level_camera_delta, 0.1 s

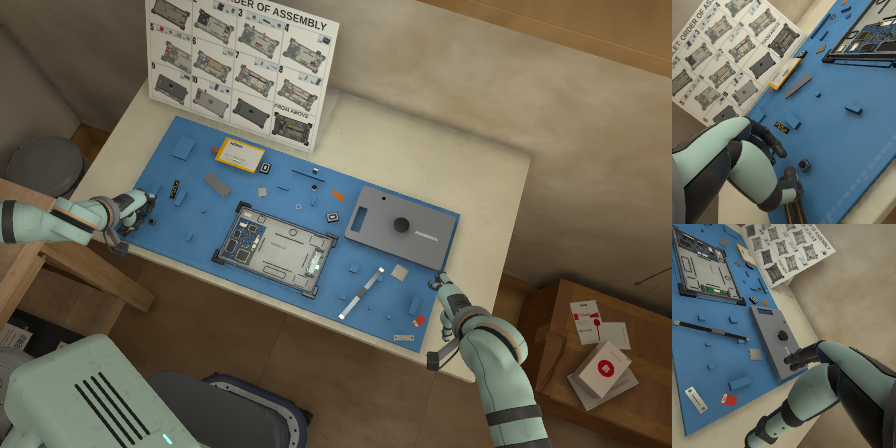R 218 872 177, 0 100 -1, -15 1 99, 81, tips 13 -10 103, 18 89 104, 3 90 105. L -369 962 387, -1 100 0, -45 0 -89, 7, tips 15 -25 91, 15 -53 92, 6 -37 62. Base. Camera 996, 3 93 36, 100 -3 0

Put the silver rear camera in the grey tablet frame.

R500500500t500500500i500500500 L502500500500500500501t500500500i500500500m500501500 B500500500
